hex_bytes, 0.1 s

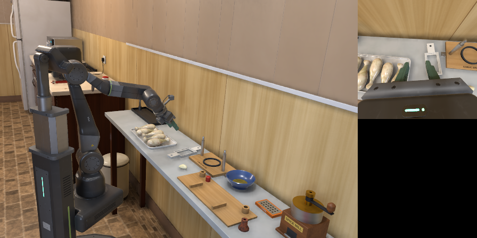R 1 552 1552, 51 75 41, 62 0 -78, 44. Base. Camera 691, 2 31 95, 100 -6 0

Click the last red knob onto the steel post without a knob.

7959217DC7E780B81599E800800800
